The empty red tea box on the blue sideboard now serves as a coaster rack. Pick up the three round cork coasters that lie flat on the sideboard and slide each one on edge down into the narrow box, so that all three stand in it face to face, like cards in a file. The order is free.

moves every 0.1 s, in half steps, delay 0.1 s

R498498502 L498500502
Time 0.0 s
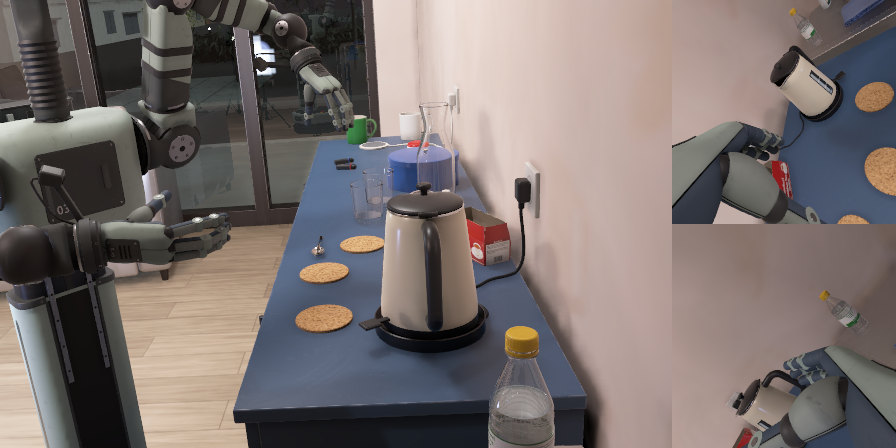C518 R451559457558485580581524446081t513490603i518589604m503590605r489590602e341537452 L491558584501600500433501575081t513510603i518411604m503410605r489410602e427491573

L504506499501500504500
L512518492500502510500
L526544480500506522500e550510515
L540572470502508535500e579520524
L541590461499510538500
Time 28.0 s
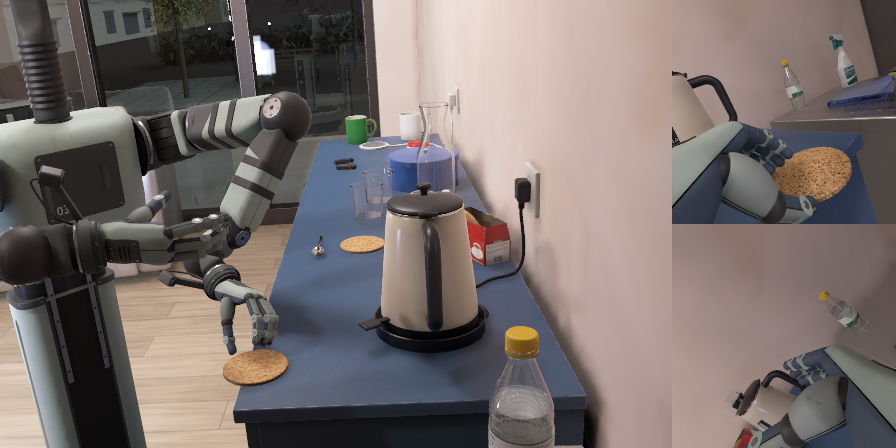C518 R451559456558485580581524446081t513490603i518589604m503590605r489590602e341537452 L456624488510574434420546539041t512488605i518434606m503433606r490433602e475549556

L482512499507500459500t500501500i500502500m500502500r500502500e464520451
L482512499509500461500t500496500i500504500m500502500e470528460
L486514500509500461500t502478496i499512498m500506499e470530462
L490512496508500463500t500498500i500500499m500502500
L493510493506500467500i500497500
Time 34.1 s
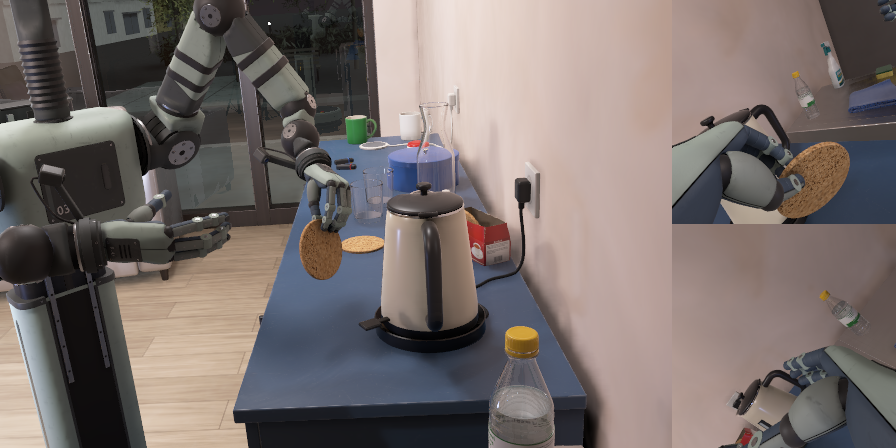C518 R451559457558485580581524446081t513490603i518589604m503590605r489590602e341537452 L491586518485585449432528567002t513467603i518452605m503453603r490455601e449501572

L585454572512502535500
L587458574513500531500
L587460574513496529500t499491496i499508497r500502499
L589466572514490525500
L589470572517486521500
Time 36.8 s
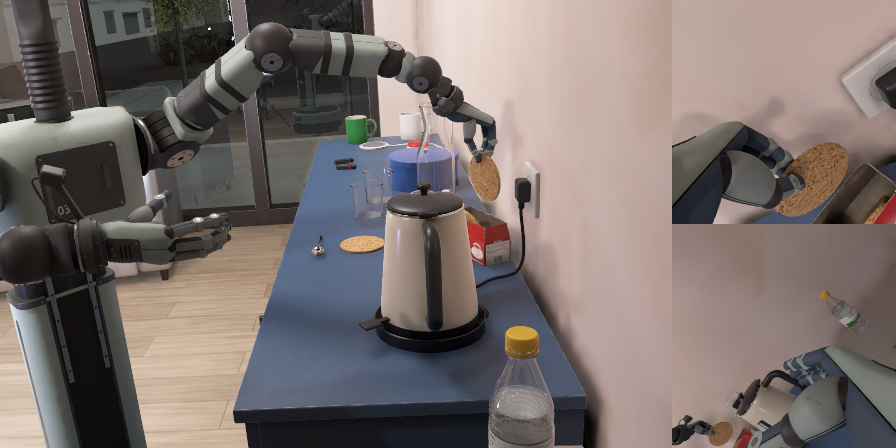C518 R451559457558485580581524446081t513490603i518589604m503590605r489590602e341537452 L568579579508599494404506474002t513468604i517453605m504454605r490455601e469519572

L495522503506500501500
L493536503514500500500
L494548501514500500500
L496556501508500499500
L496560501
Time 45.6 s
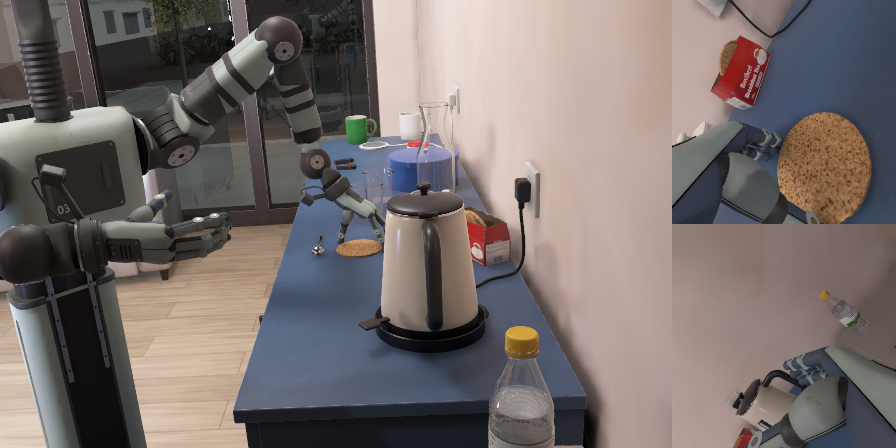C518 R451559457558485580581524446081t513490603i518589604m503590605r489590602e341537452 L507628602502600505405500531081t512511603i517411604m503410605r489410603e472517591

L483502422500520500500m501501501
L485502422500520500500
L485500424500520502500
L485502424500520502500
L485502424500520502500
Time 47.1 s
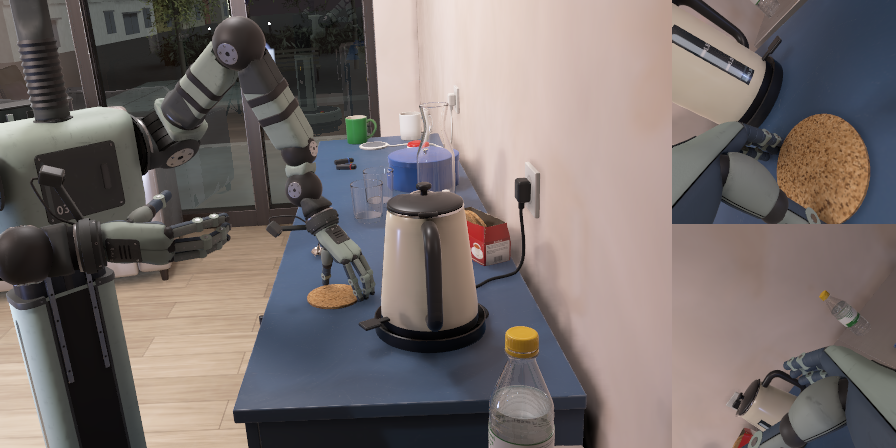C518 R451559457558485580581524446081t513490603i518589604m503590605r489590602e341537452 L495628539504600504435500576081t513511603i517411604m504412605r489410603e457515555

L477502425500518502500m501499500
L474502426500514500500
L472502428500514500500
L472502428500516500500
L470500428500516502500
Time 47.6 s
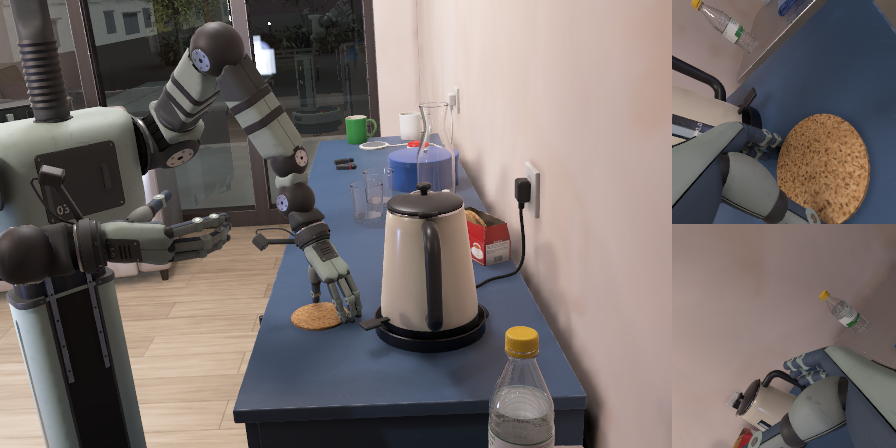C518 R451559456558485580581524446081t513490603i518589604m503590605r489590602e341537452 L489628519505600503447500585081t513511603i517411604m504410605r489410603e449517546

L468500429500518502500m500500499
L466502429500522500500
L463502431500524500500i501499500
L461500434500526500500t501498501
L458500440500524500500m500500501
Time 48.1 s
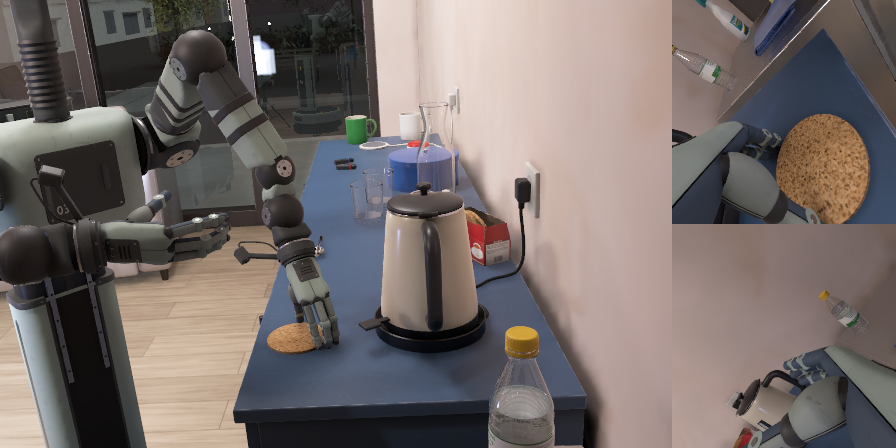C518 R451559456558485580581524446081t513490603i518589604m503590605r489590602e341537452 L480628500505600502464500593081t513511603i518411604m504410604r489410603e442519539

L457500446500520500500
L461500457500516502500i499501500
L467502468500512502500
L477502482500508500500
L485500491500506500500
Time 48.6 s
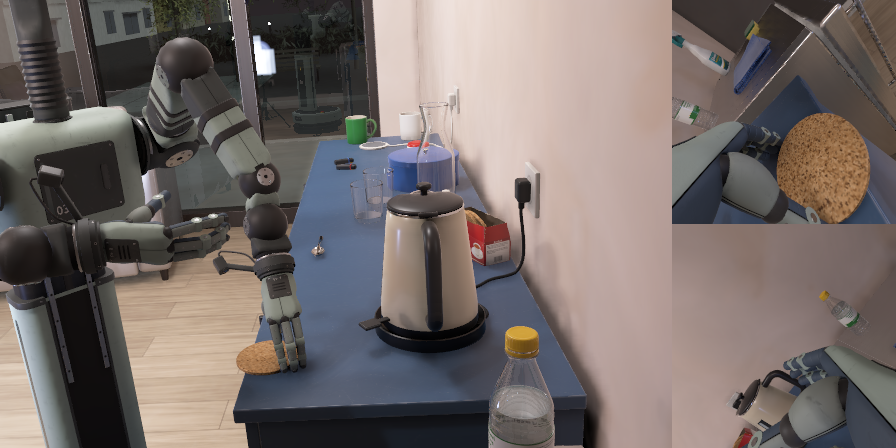C518 R450559456558485580581524446081t513490603i518589604m503590605r489590602e341537452 L470628486505600501480500598081t513510603i518411604m503410605r489410603e437521535

L492500497m501501500
L500500500t500499500
L517500505m500501501
L533500508
L529500507m500501501
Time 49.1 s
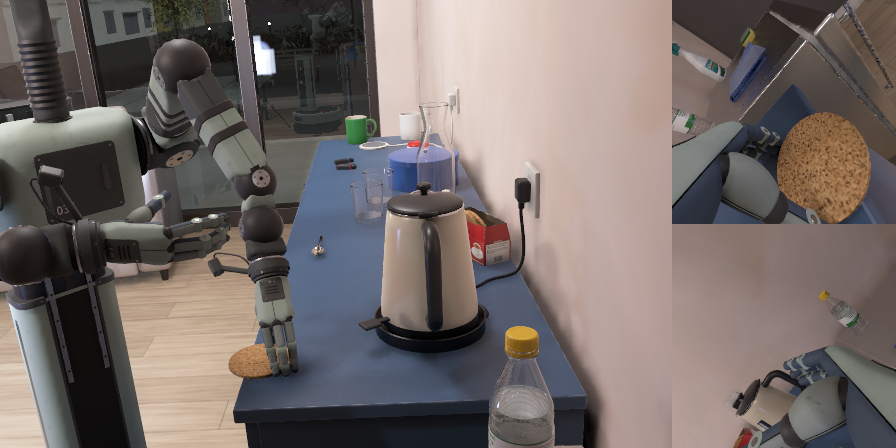C518 R450559456558485580581524446081t513490603i518589604m503590605r489590602e341537452 L468628484505600501483500599081t513510603i517411604m504410605r490410603e437522535

L513502506t500501500
hold
Lm499502500
Lm498502500
hold
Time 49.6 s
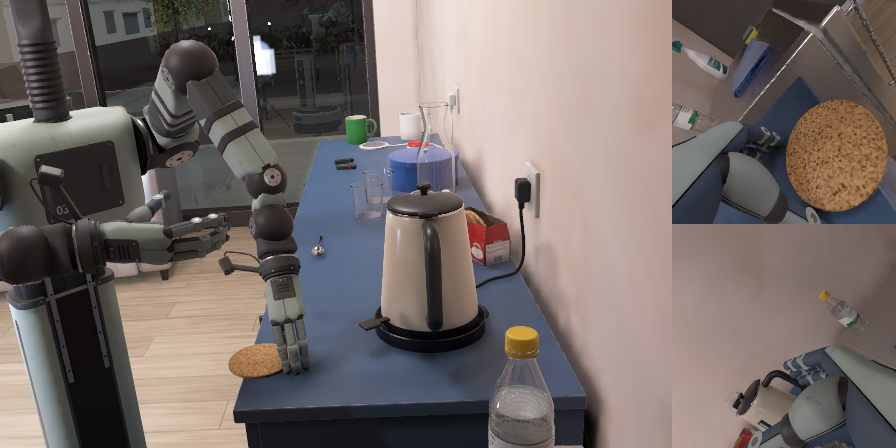C518 R450559456558485580581524446081t513490603i518589604m503590605r489590602e341537452 L472628485505600501483500599081t513510603i517411604m504409605r490410603e439523536

Le526498515
Lm498503501e551494533
Le562496541
L501500504e562504541
Le560510541
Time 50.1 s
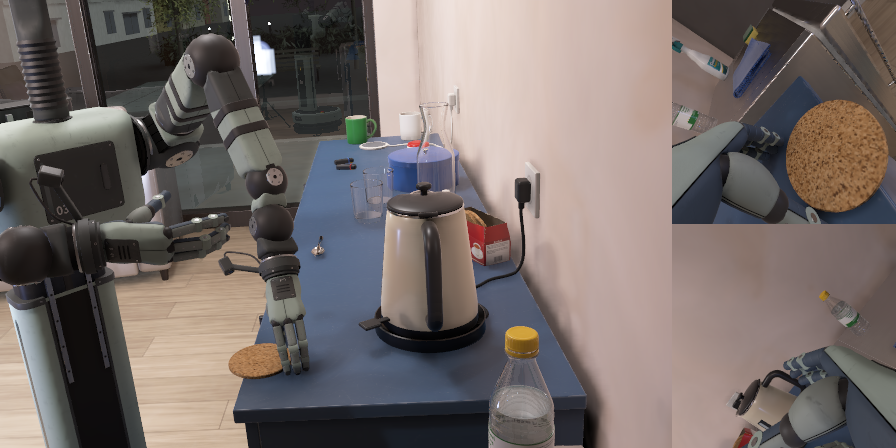C518 R451559456558485580581524446081t513490603i518589604m503590605r489590602e341537452 L472628485505600501483500599081t513510603i517411604m503410605r490410603e448521542

Lm500502501e558516541
Le558522541
Le554526540
Le550532537
L500502502500502500500e548538537
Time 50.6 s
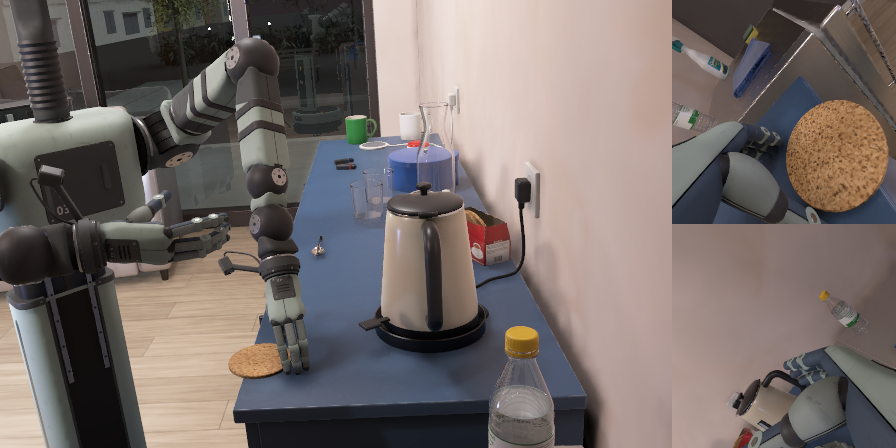C518 R451559456558485580581524446081t513490603i518589604m503590605r489590602e341537452 L472628485505600501483500598081t513510603i517411604m503410606r490410603e463524554

Lm501502500e546542537
L498500502e541546532
Le538550529
Le534554526
Le528552523
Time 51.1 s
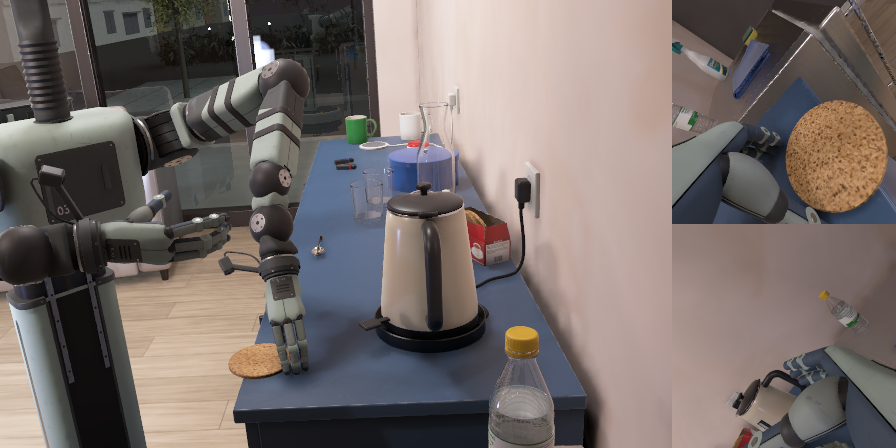C518 R451559456558485580581524446081t513490603i518589604m503590605r489590602e341537452 L472628485505600501483500599081t513510603i517411604m503411605r490410603e475535564

Le523550520
Le521556520
L500498500e517556517
Lm501500500e514558515
Le510558512
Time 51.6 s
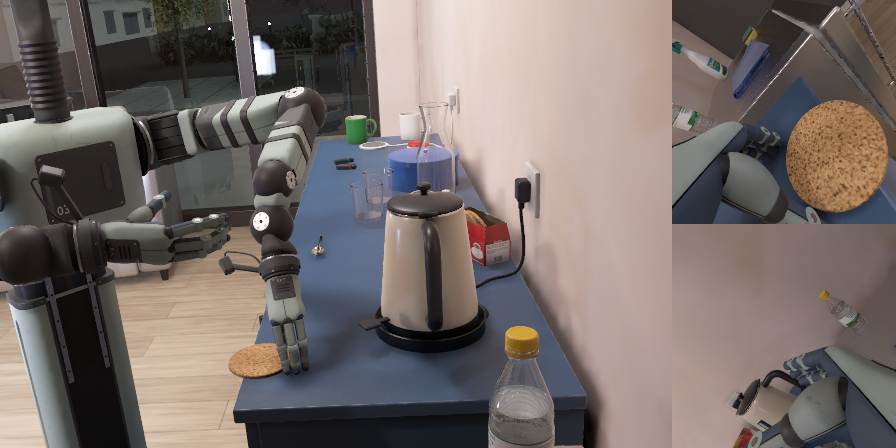C518 R451559456558485580581524446081t513490603i518589604m503590605r489590602e341537452 L472628485505600501483500599081t513510603i517411604m504412606r490410603e481549570

Lm500499500e506556511
Le505554507
Le503552507
Le498554502
Le496556501
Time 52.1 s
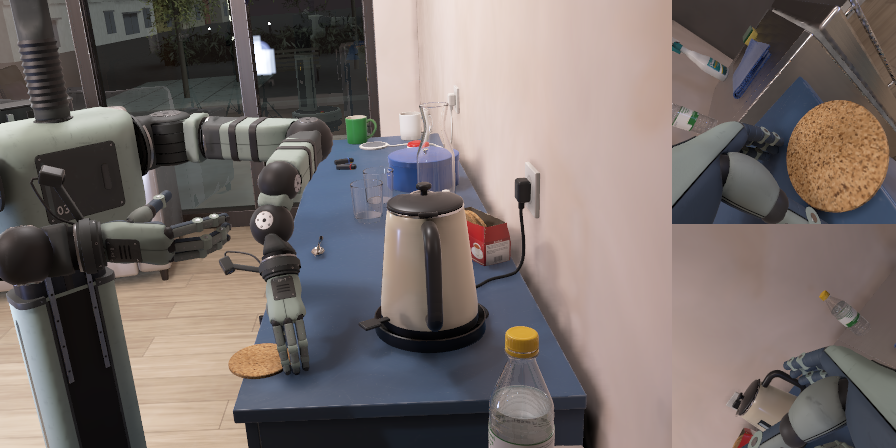C518 R451559456558485580581524446081t513490603i518589604m503590605r489590602e341537452 L472628485505600501483499599081t513510603i517411604m504411606r490410603e483564574

L501492506496498499500t500497501i500508502m500503500r500503500
L501484516492498497500t500494501i500511501m500506499r500507500
L496480526489496496500t500491501i500513501m500510500r500509500
L486484532481492495500t499489500i500511500m500511500r500510499
L478488531475490494500t499489500i500511500m499511500r500511500e506524558
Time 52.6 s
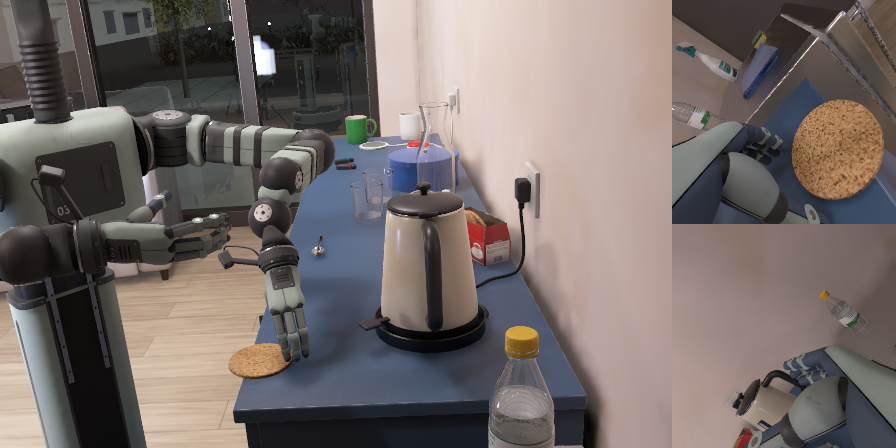C518 R451559456558485580581524446081t513490603i518589604m503590605r489590602e341537452 L472625489507600495481507598069t513503605i517424605m504419605r490418603e484570579

L471490525471490491500t500489500i500511500m499511500r500511500
L466490520467488490500t500489500i500504500m500511500r500511500
L462490518465488490500t500495500i500504500m500505500r500505500
L465492512469488493500t500496500m500505500r500505500
L472494509475490494500t500497500m500504500r500503500e486548534
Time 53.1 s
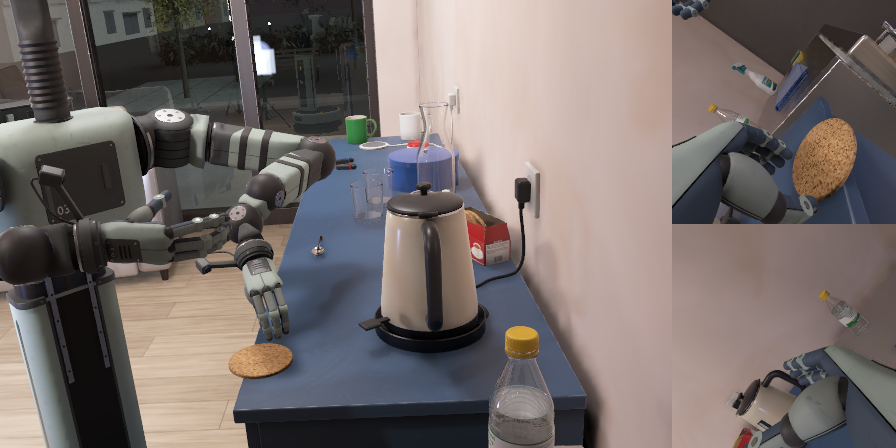C518 R451559457558485580581524446081t513490603i518589604m503590605r489590602e341537452 L464622494518593468472536589043t513489605i517434605m503433605r490432602e484578594

L477494506479494494500t500496500r500503500e481554527
L479496502481494495500t500491499i500506499m500502499
L478500498481494495500t500499500i500501500m500501500
L480506501481494495500
L484510501481494495500t500503500
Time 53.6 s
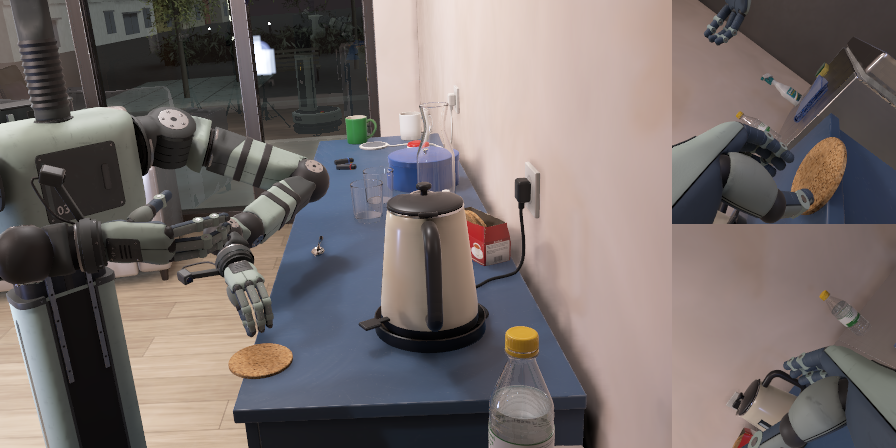C518 R451559457558485580581524446081t513490603i518589604m503590605r489590602e341537452 L458622494524585453469553579033t513483604i517438605m503437605r490436602e479590599

L486514500481492493500t500501500m500499500
L485524495477490492500
L483534491473488491500
L488526488473488489500
L494510487477490492500
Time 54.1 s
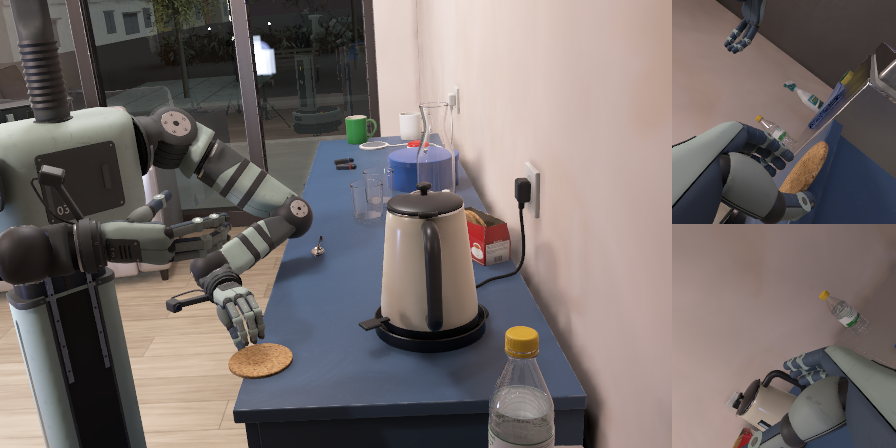C518 R451559457558485580581524446081t513490603i518589604m503590605r489590602e341537452 L454628492533572439467569564036t513485604i517437605m503436605r490436602e469607592

L500502490487494496500
L503504494e490510498
L504502499e496504501
hold
hold
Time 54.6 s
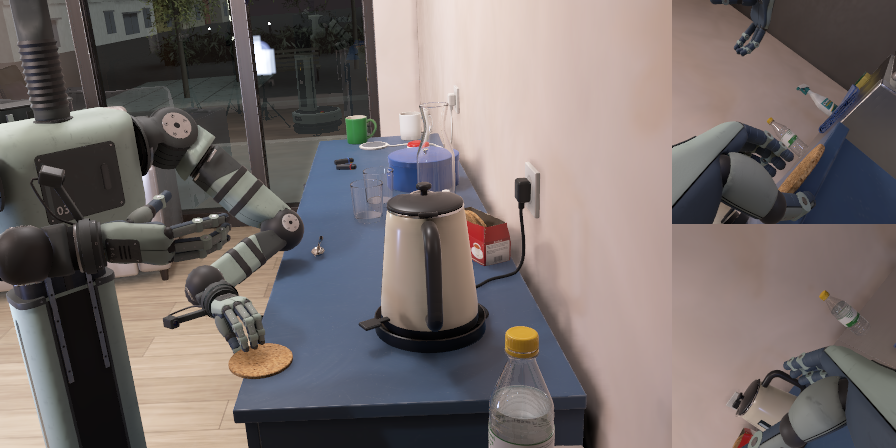C518 R451559456558485580581524446081t513490603i518589604m503590605r489590602e341537452 L455629490538566435467575557036t513485604i517437605m503436605r490436602e464613589

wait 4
L500498502
hold
hold
Lt500499500i500502500m500501500r500502500
Lt500495500i500505500m500505500r500505500
Li500505500r500505500
Lt500495500i500505500m500505500r500505500
Lt500496500i500506500m500505500r500505500
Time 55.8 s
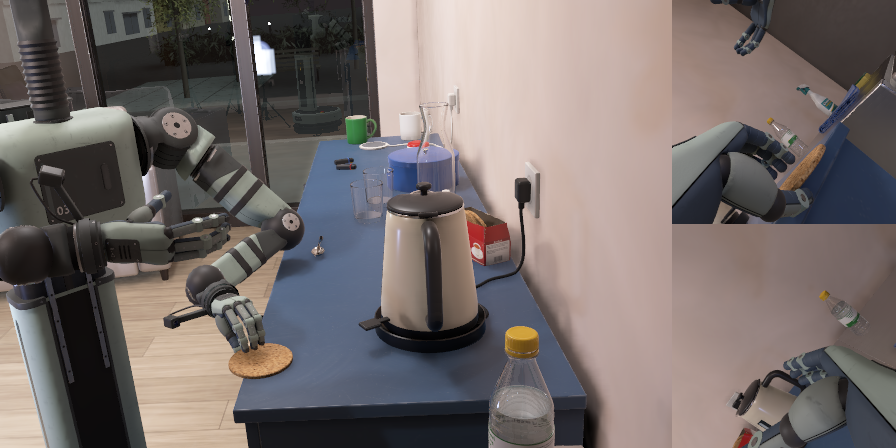C518 R451559456558485580581524446081t513490603i518589604m503590605r489590602e341537452 L455629490538566435467575557028t513481604i517441605m503440605r490440602e464613589

Lt500496500i500506500m500505500r500505500
Lt500496500i500506500m500505500r500505500
Lt500496500i500506500m500505500r500505500
Lt500496500i500506500m500505500r500505500
Lt500495500i500506500m500505500r500506500
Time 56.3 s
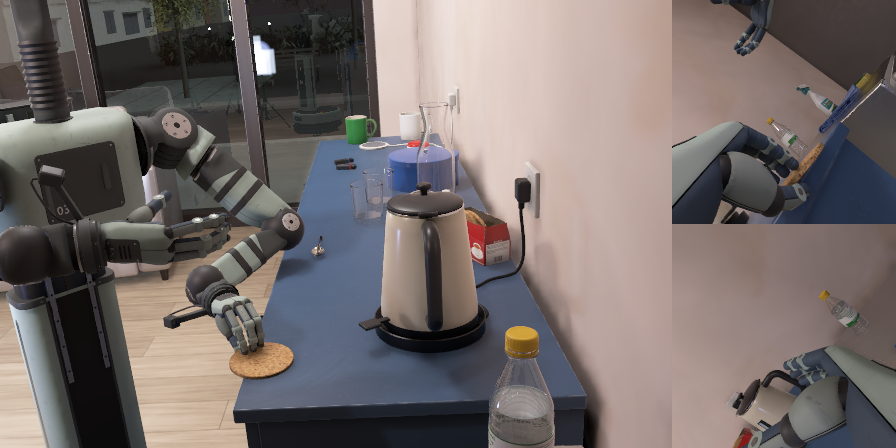C518 R451559456558485580581524446081t513490603i518589604m503590605r489590602e341537452 L455629490538566435467575557015t513476605i517450606m503447605r490448602e464613589

Lt500499500m500505500r500506500
Li500501499m500505500r500506500
Lt500496499i500504499m500501500r500506500
Lt501489497i500506498m500501499
Lt501483495i500509497m500502498r500503499
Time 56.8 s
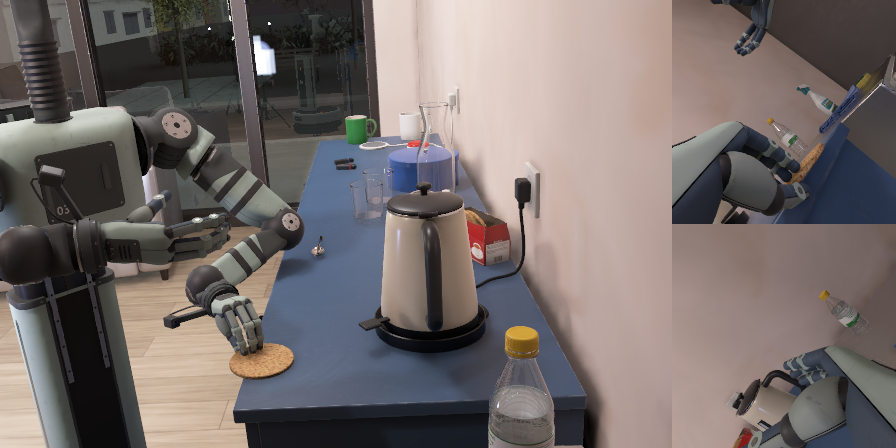C518 R451559456558485580581524446081t513490603i518589604m503590605r489590602e341537452 L455629490538566435467575557011t513476605i517453606m503452606r489456603e464613589

Lt501482495i500509497m500503498r500504498
hold
Lt501484495r501505498
hold
hold
L503486507
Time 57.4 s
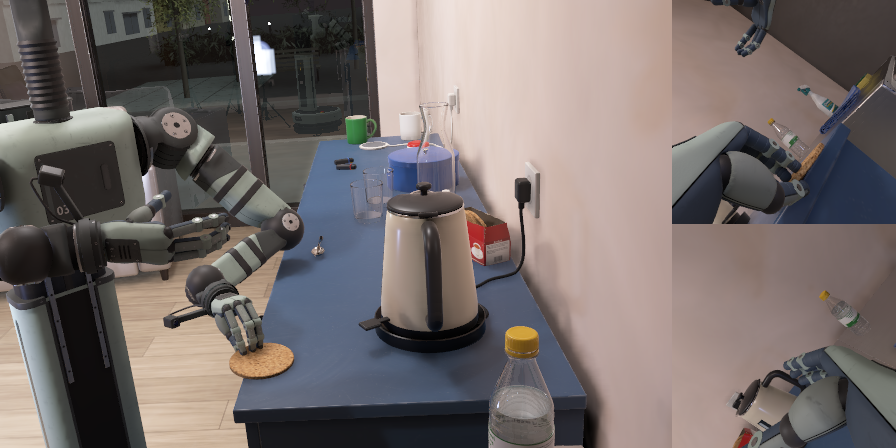C518 R451559456558485580581524446081t513490603i518589604m503590605r489590602e341537452 L455628490538565435467576557008t513474605i518454606m503452605r489455603e464613589

L512468514
L531448534499500504500
L550436553501502508500t501488496i498510496r501505498
L562438566502504514500t501488496i498511495m500502499
L565444568499504518500
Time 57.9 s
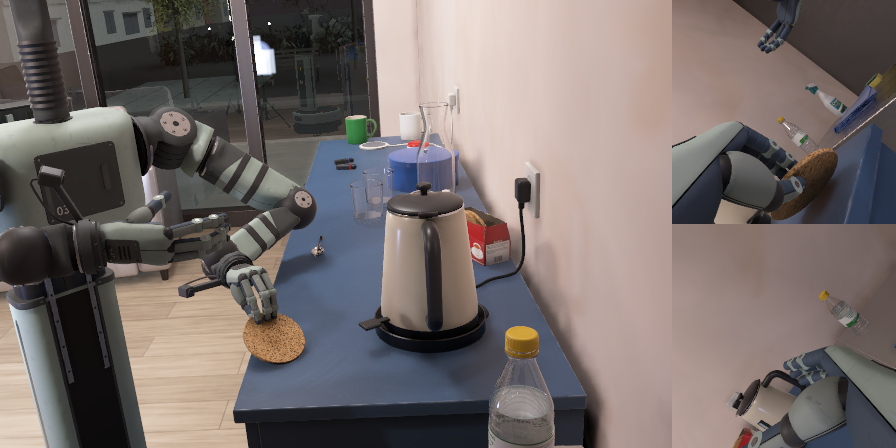C518 R451559456558485580581524446081t513490603i518589604m503590605r489590602e341537452 L463617498535567435465574557002t513470604i518455606m503455604r490458602e471604597

L562452566499502518500
L556458561501502518500
L559460559501502518500
L562462562501500518500
L569462569502500521500
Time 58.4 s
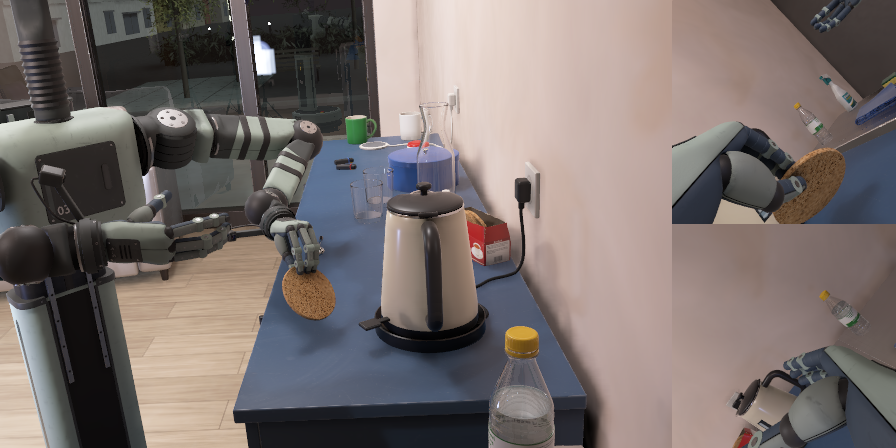C518 R451559457558485580581524446081t513490603i518589604m503590605r489590602e341537452 L480605515522572434454567558002t513470604i517455605m503456603r490459602e477574625

L576460574502498523500
Re504500501 L580458577502496523500e446448568
L582460575504494523500
L585462574504492523500
L587460572504490521500
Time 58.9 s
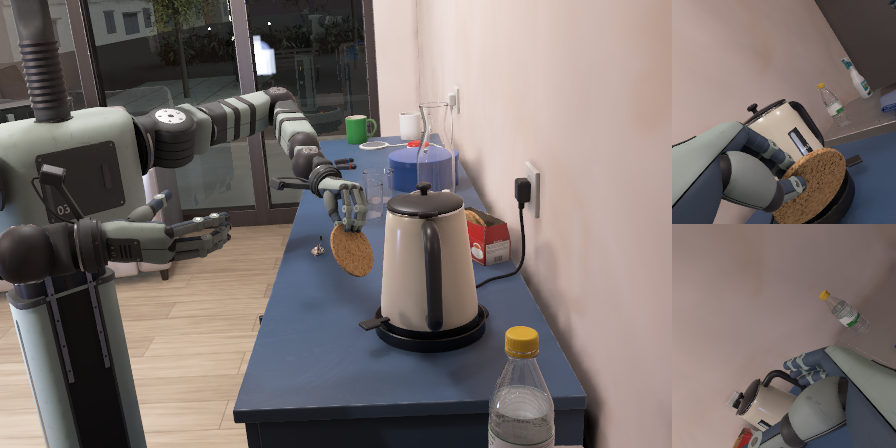C518 R451559457558485580581524446081t513490603i518589604m503590605r489590602e341537452 L502594536509576436439555557002t513470604i517455605m503456603r490459602e463558646

L587460574507488519500
L587460572507484519500
L587462570507480519500e505492493
L590464568509478520500
L590466566513474519500t499489496i500509497
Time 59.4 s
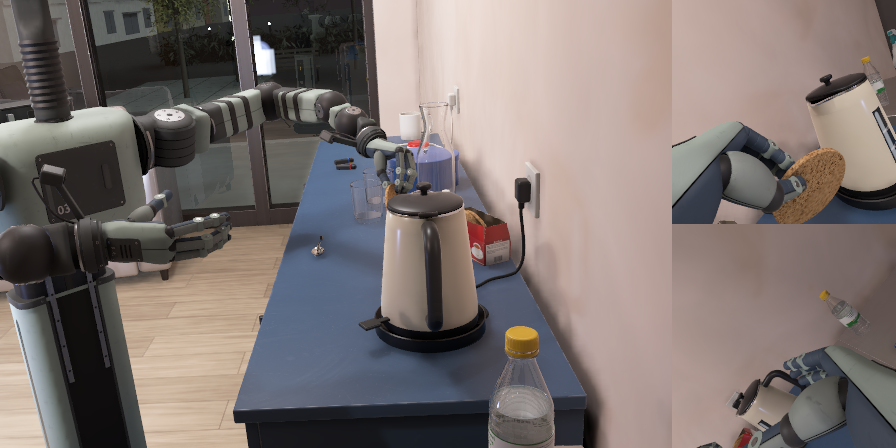C518 R451559457558485580581524446081t513490603i518589604m503590605r489590602e341537452 L526584556503580441422539549002t513470604i517455605m503456603r490459602e458555650

L592464565513468517500
L593466561517462517500
L592470557519456518500
Re504502501 L585478547524452516500e566506412
L575482537526452513500e559484405
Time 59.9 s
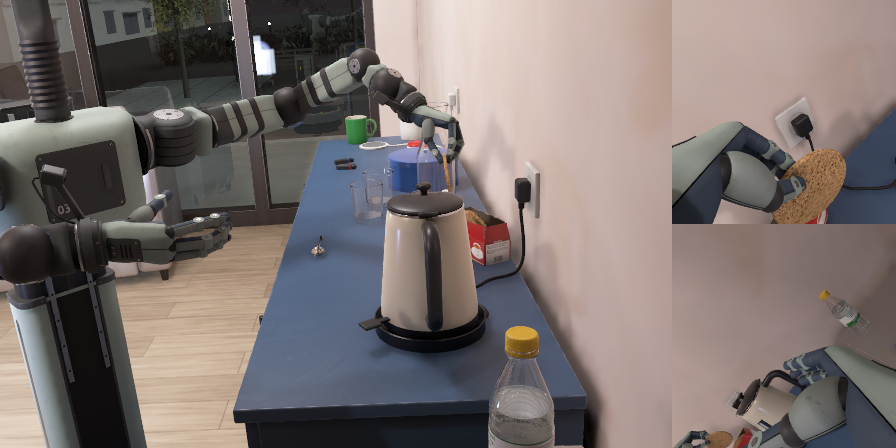C518 R451559457558485580581524446081t513490603i518589604m503590605r489590602e341537452 L551576573505588453404518523002t513470604i517455606m503456603r490459602e470557639

L566482528529450509500e551466403
L554492517529450509500
L541502511527454507500
L530508505524462504500
L518514501516474501500
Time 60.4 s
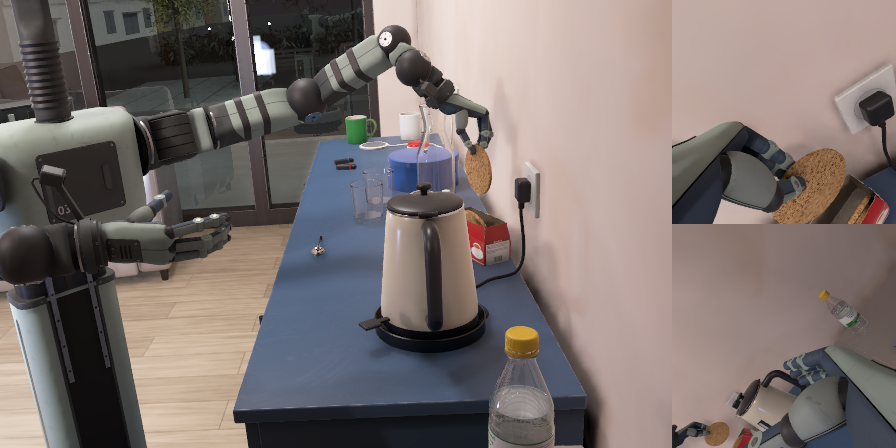C518 R451559457558485580581524446081t513490603i518589604m503590605r489590602e341537452 L566576579510597477402506483002t513470604i517455606m503456603r490459602e481550615

L508516501510486500500
L502510502
hold
hold
L496498499500500498500
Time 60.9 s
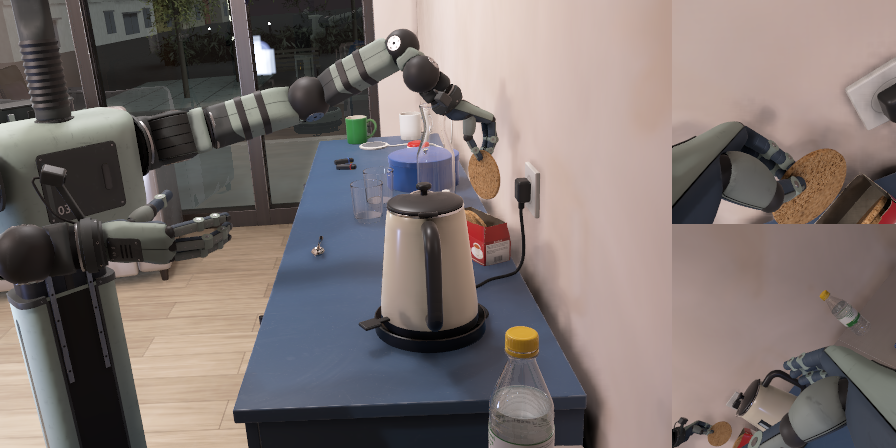C518 R451559457558485580581524446081t513490603i518589604m503590605r489590602e341537452 L569579580511598484403507475002t513470604i517455606m503456603r490459602e483549609

L496498499
hold
Lt500490497i500510496m501502499r500502499
hold
L494496499
hold
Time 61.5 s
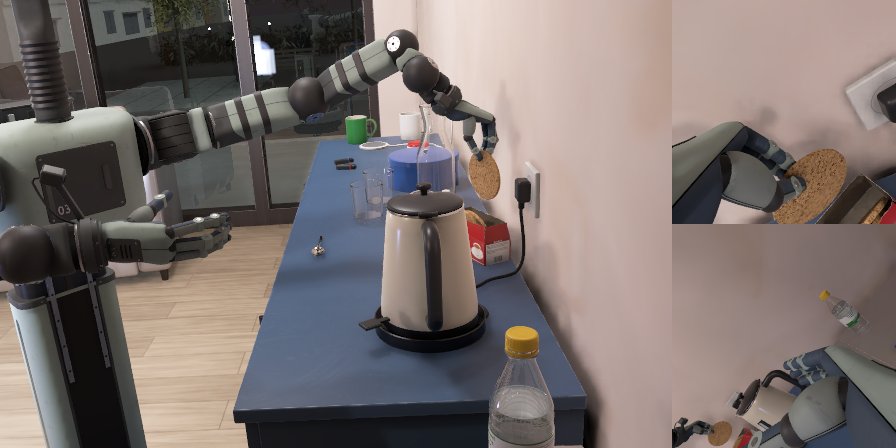C518 R451559457558485580581524446081t513490603i518589604m503590605r489590602e341537452 L569579580512598484404507475002t513470604i518455606m504456603r490459602e483549609

L494496499
hold
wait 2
L496506501502500500500
L495516503504500499500
L493532505511498498500
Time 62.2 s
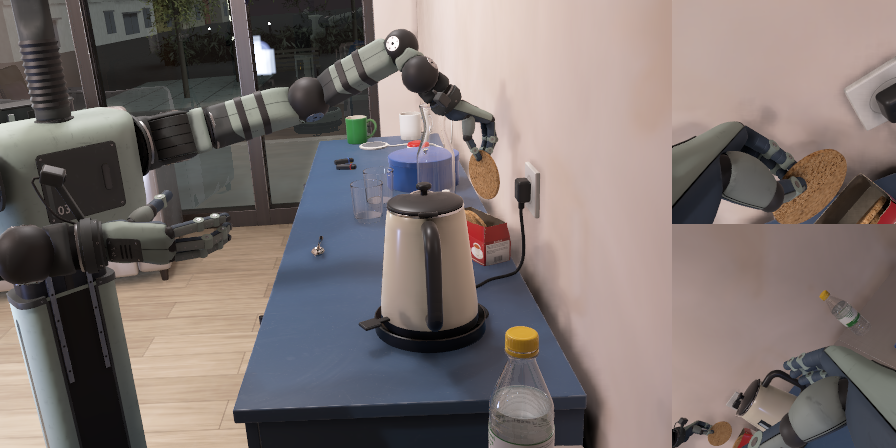C518 R451559457558485580581524446081t513490603i518589604m503590605r489590602e341537452 L568579580511598485404507475002t513470604i518456606m504456603r490459602e483549610

L490544508515496496500
L493552507511496498500
L495556503504498499500
L496560501
L494558501
